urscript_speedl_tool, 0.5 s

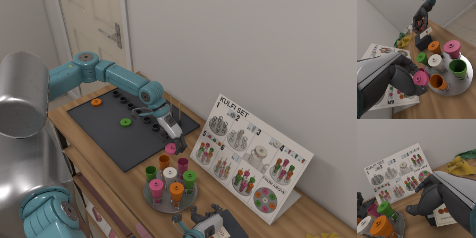R 88 937 622, -14 44 89, 99 0 16, 29, tips 15 16 124, 15 77 125, 6 44 74. L -20 927 874, 0 100 0, -77 0 64, 42, tips 15 -18 125, 21 -75 125, 4 -75 125. Base. Camera 1083, 0 67 74, 100 -1 0

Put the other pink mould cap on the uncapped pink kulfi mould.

speedl(in_tool([0.000, 0.000, 0.000, 0.00, 0.00, 0.00]), a=5) # right
rq_move(178) # right
set_thumb([0.000, 0.000, 0.000]) # right
set_index([0.000, 0.000, 0.000]) # right
set_middle([0.000, 0.000, 0.000]) # right
speedl(in_tool([-0.008, -0.088, 0.024, 0.00, 0.01, -0.09]), a=5) # left
rq_move(182) # left
set_thumb([0.000, 0.000, 0.000]) # left
set_index([0.000, 0.000, 0.000]) # left
set_middle([0.000, 0.000, 0.000]) # left
set_base([0.000, 0.000, 0.000])
